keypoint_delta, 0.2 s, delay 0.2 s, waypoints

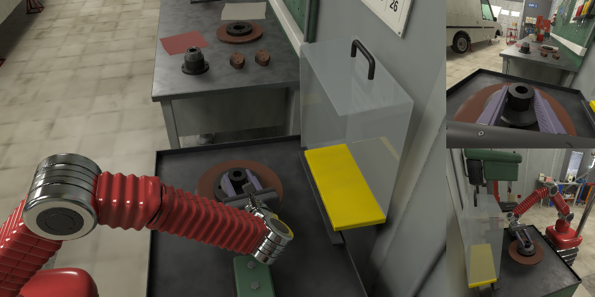R -11 722 684, -23 28 93, 97 0 24, 51. Camera 1724, -5 67 74, 100 7 0

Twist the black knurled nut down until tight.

R500499500482501496520500504
